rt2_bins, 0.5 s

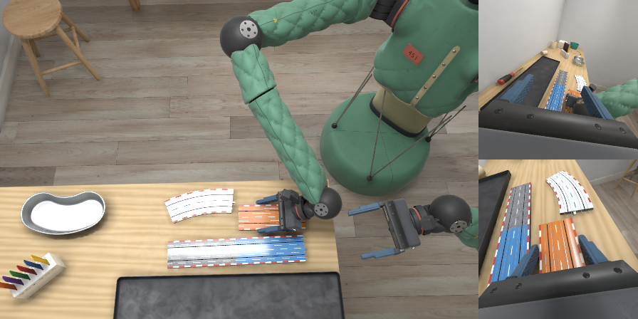R 847 -56 15, 57 -57 -58, -71 -71 0, 77. L 769 175 241, 80 -57 -19, -58 -81 2, 94. Camera 1105 113 1163, -28 -28 -92, -69 72 -1

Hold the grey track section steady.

0 147 117 158 128 128 128 99 128 128 128 128 128 128 37
